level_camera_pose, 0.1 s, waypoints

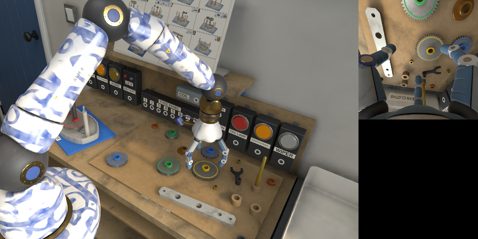R 114 584 679, -1 100 0, 77 1 64, 102, tips 0 -59 147, 51 30 147, -51 30 147. Base. Camera 685, 4 55 84, 100 -7 0
R529646420499600500577501564102t500500500i500500500m500500500 B500500500

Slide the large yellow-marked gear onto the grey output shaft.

R530654423500600500577500563102
